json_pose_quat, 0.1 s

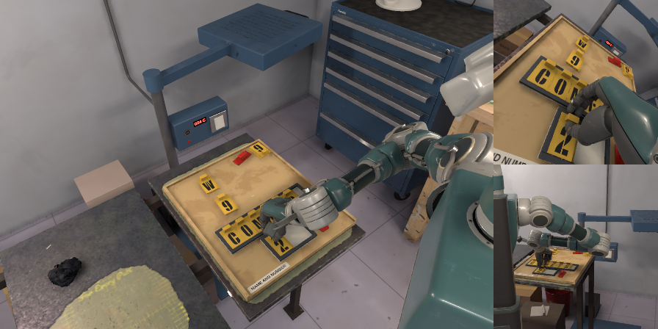R 410 -161 46, 7 6 -100, 89 -45 3, 15, tips 15 30 124, 24 59 126, 6 61 125, -10 42 56, -22 42 51. Camera 172 328 808, 38 -62 -69, -87 -50 -4
{"arm": {"position": [0.410, -0.161, 0.046], "rotation": [0.007, -0.852, -0.522, -0.044], "gripper": 0.015, "thumb": [0.015, 0.030, 0.124], "index": [0.024, 0.059, 0.126], "middle": [0.006, 0.061, 0.125], "ring": [-0.010, 0.042, 0.056], "little": [-0.022, 0.042, 0.051]}}

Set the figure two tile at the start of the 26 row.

{"arm": {"position": [0.417, -0.173, 0.064], "rotation": [0.005, -0.852, -0.522, -0.042], "gripper": 0.031, "thumb": [0.015, 0.024, 0.124], "index": [0.024, 0.069, 0.125], "middle": [0.006, 0.069, 0.125], "ring": [-0.010, 0.041, 0.061], "little": [-0.022, 0.040, 0.055]}}
